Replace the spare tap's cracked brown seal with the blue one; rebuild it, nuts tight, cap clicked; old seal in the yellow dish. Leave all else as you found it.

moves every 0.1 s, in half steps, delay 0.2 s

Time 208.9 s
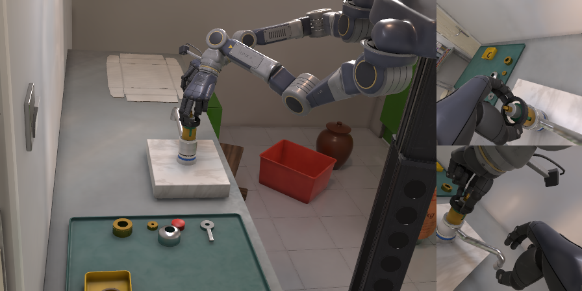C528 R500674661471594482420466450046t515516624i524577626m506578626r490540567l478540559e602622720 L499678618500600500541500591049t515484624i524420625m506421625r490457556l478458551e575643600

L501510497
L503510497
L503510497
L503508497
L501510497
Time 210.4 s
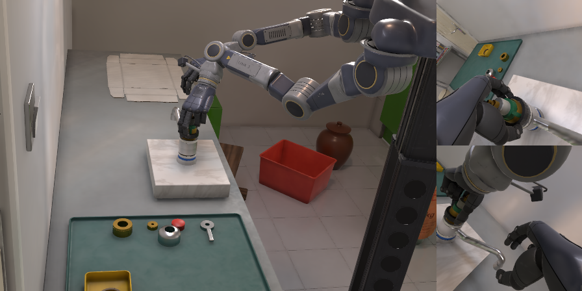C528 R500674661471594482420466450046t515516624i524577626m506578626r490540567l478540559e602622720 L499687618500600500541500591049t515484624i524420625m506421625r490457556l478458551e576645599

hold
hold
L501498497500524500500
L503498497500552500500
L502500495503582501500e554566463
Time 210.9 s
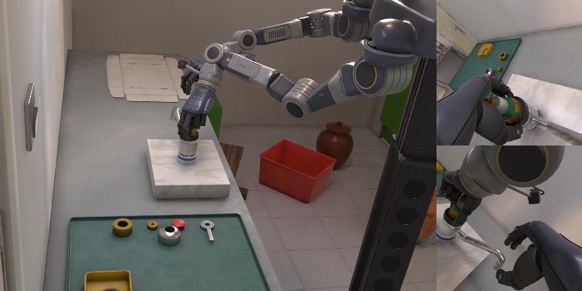C528 R500674661471594482420466450046t515516624i524577626m506578626r490540567l478540559e602622720 L499688618500600500541500591049t516484624i524420625m506421625r490457556l478458551e576646598

L500500496502604499500t499480496i500510499
L500500496500616500500
L501500497500618500500
L501500497502614499500
L501500497502612499500
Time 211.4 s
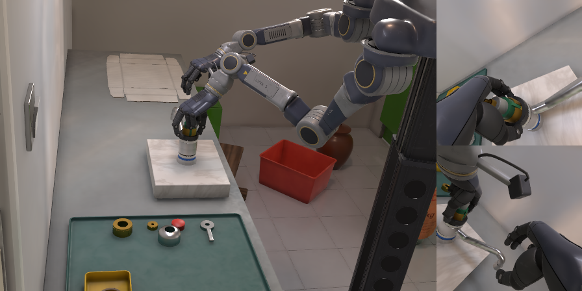C528 R500674661471594482420466450046t515516624i524577626m506578626r490540567l478540559e602622720 L499689617500600500594500535049t515484624i524420625m506421625r490457556l478458551e588662587

L501500497502612499500
L501500497502612499500
L501500497502614499500e440480496
L501500497499618498500
L502500499499618498500t501480497
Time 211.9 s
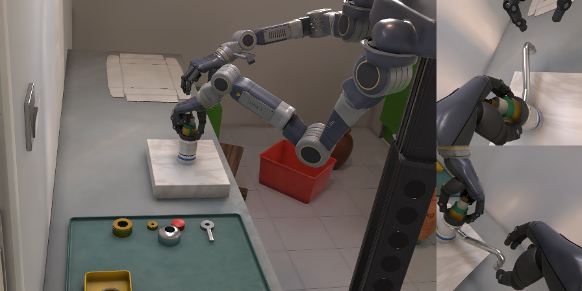C528 R500674661471594482420466450046t515516624i524577626m506578626r490540567l478540559e602622720 L499689617500600500577500436049t515484624i525420625m506421625r490457556l478458551e584668575

L501500497502616499500
L501498497502600499500
L503498497500574500500t502482497i499508499m500509498
L503498497500542500500t501493499i499503500m500504499
L503498497500514500500t500501500i500499500m500499500
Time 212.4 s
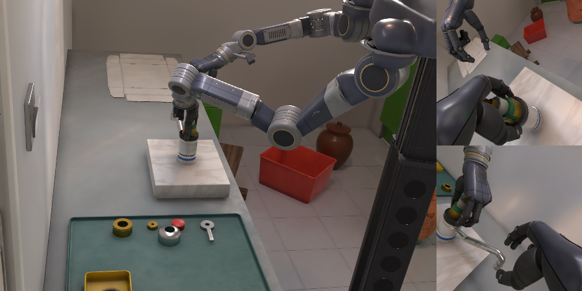C528 R500674661471594482420466450046t515516624i524577626m506578626r490540567l478540559e602622720 L498689618500600500477500403049t514485624i525421625m506421625r490457556l478458551e559653574

L502498495500482500500t499502500i500498500m500498500
R503498497 L502498495500454500500t499503500i500497500m500497500
L503500497500424500500t500504500i500497500m500497500e564546508
L504500498498398501500i500497500m500498500
L503500497498386501500i500499500
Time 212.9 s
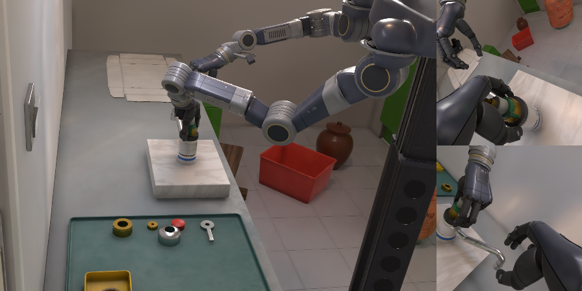C528 R500674661471594482420466450046t515516624i524577626m506578626r490540567l478540559e602622720 L498689617500600500481500402054t514487624i525418625m506418625r490457556l478458551e561655574

L503498497500384500500r500501504l500501503
L504498498500384500500
L502498499501386502500t501500500i499501500r500502507l501502506e558514515
L502500499499388503500l500501503
L503500501498390501500r500499503l500500503
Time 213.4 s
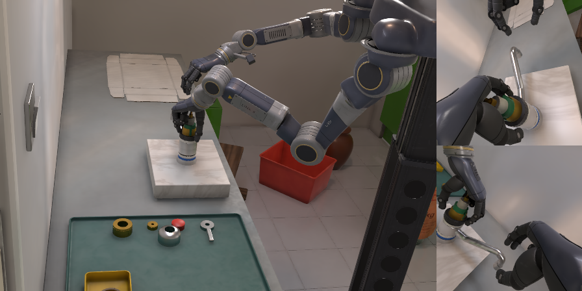C528 R500674661471594482420466450046t515516624i524577626m506578626r490540567l478540559e602622720 L499689617501600500574499433060t514490624i525415625m506416625r490458559l478459553e583667575

L503498501500388500500r500500502l500500502
L503498501500384500500r500500502
L503498501497382499500
L503498501497382499500t500499500i500501500m500501500r500501501l501501501
L502496499498398501500t500495500i500505500m500505500r500501501
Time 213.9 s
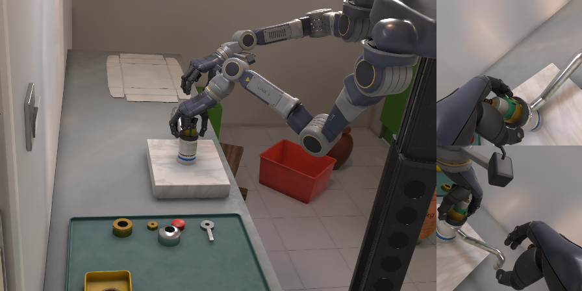C528 R500674661471594482420466450046t515516624i524577626m506578626r490540567l478540559e602622720 L499689617500600501591499541059t515490624i524416625m506416625r490459565l478460558e586659589

L502496499498422501500
L501496497500452500500t500495500i500505500m500505500
L503496497500480500500t500499500i500501500m500501500
L504498498500510500500t502491500i500503500m500504499r500500499l500499499
L504498498500538500500t502483498i499507499m500507498r500500497l500500498
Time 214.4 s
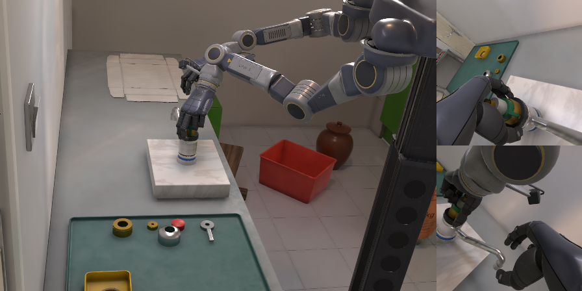C528 R500674661471594482420466450046t515516624i524577626m506578626r490540567l478540559e602622720 L499689618500600500541500591052t514487624i524420626m506420626r490460566l479461559e576645598

L504500498502570499500t502479497i499510499m500509498l501500497
L501500497502598499500r500500497l501500497e557570455
L503500497500614500500t501479496i499512498m500511497r500500497
L503500497500618500500r500500497l500500498
L502500499500616500500t500480496r500500497l500500498
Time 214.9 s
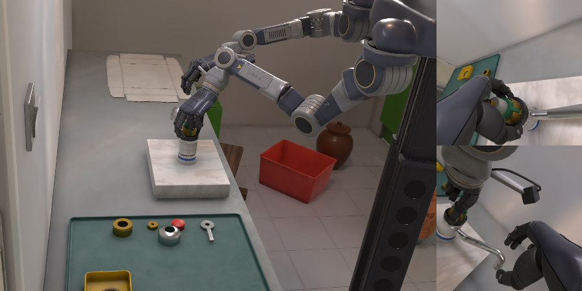C528 R500674661471594482420466450046t515516624i524577626m506578626r490540567l478540559e602622720 L499689618500600501585499553049t516485625i524420625m506421625r490460562l479461556e587660589

L504500498500614500500
L504500498500612500500m500511498r500499497l500499498
L503500497500612500500
L503500497502614499500
L503500497501616497500r499499499l500499499e429474501
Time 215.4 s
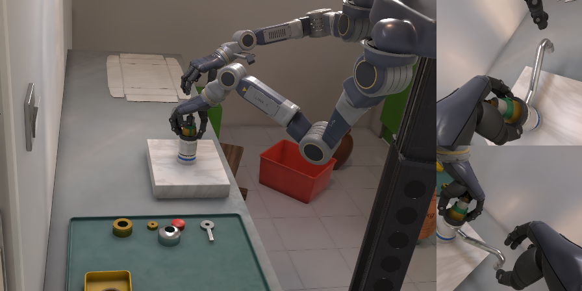C528 R500674661471594482420466450046t515516624i524577626m506578626r490540567l478540559e602622720 L499689618500600499587500451049t515485624i524421625m506421625r490460558l479460553e585667576

L503500497501616497500
L503498497502618499500
L503498497502608499500i499511499r500499499l500499499
L503498497500584500500
L502498495500556500500t501488499i500506500m500506499
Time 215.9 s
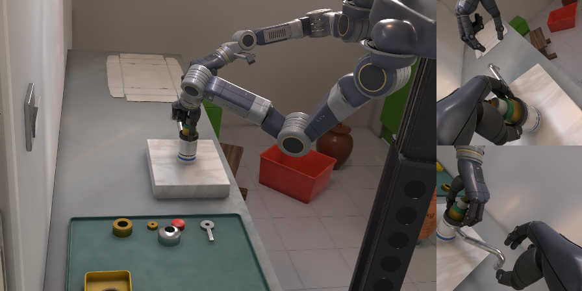C528 R500674661471594482420466450046t515516624i524577626m506578626r490540567l478540559e602622720 L499689618500600500509500400049t514485624i524421625m506421625r490459557l478459552e569660576

Lt500499500i500501500m500501500r500501501l500501501
L503498497500494500500t500501500i500499500m500499500
L503498497500466500500t500502500i500498500m500498500
L503500497500436500500t500503500i500497500m500497500e552540507
L504500498500406500500t500503500i500497500m500497500
